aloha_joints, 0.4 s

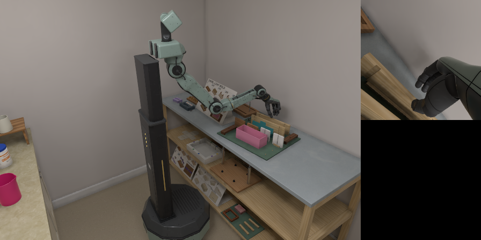R joints 16 35 75 6 -68 -34, 796 -180 129, 10 -28 -95, 97 22 4, 29, tips 20 32 149, 31 80 150, 8 80 150, -14 49 79. Torso joints 711. Base. Camera -575 -1562 1080, 35 81 -47, 91 -42 -5
[0.272, 0.616, 1.309, 0.099, -1.193, -0.595, 0.25, 0.020, 0.032, 0.149, 0.031, 0.080, 0.150, 0.008, 0.080, 0.150, -0.014, 0.049, 0.079, 0.711, 0.000, 0.000, 0.000]

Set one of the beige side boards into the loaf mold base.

[0.268, 0.587, 1.242, 0.102, -1.096, -0.604, 0.25, 0.020, 0.032, 0.149, 0.031, 0.080, 0.150, 0.008, 0.080, 0.150, -0.014, 0.049, 0.079, 0.711, 0.000, 0.000, 0.000]
